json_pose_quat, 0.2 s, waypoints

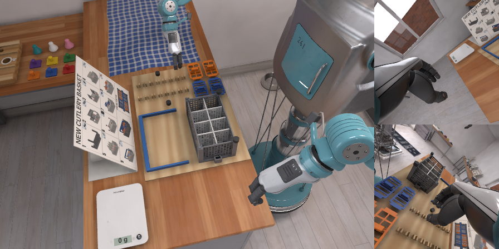R 481 -314 166, 0 1 -100, 23 97 0, 29, tips 15 24 125, 21 69 125, 4 69 125. L 480 390 393, 0 0 -100, -100 1 0, 40, tips 15 -19 124, 21 -74 125, 4 -74 125. Base. Camera 706 564 1027, -15 -54 -83, -94 34 -5
{"right": {"position": [0.481, -0.314, 0.166], "rotation": [0.003, -0.117, -0.993, -0.002], "gripper": 0.029, "thumb": [0.015, 0.024, 0.125], "index": [0.021, 0.069, 0.125], "middle": [0.004, 0.069, 0.125]}, "left": {"position": [0.480, 0.390, 0.393], "rotation": [0.001, 0.704, -0.711, 0.002], "gripper": 0.040, "thumb": [0.015, -0.019, 0.124], "index": [0.021, -0.074, 0.125], "middle": [0.004, -0.074, 0.125]}, "base": [0.000, 0.000, 0.000]}

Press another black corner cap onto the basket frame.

{"right": {"position": [0.503, -0.349, 0.160], "rotation": [-0.002, -0.250, -0.968, -0.001], "thumb": [0.016, 0.024, 0.125]}}
